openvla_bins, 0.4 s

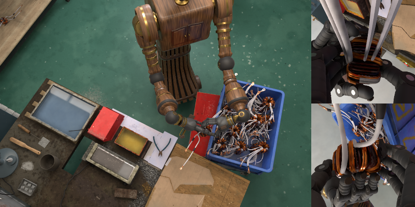R 288 157 1635, 84 33 42, -35 -25 90, 80, tips 0 -59 145, 23 36 147, 0 38 147, -23 32 147. L 295 161 1627, -84 39 38, 50 83 26, 24, tips 0 21 142, 23 -26 146, 0 -22 146, -23 -26 146. Camera 1891, -7 -35 -94

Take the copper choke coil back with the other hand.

128 128 128 127 128 128 117 128 145 126 128 118 126 128 118 126 128 118 127 128 128 129 128 128 128 22 128 147 137 128 113 133 128 117 132 128 113 133
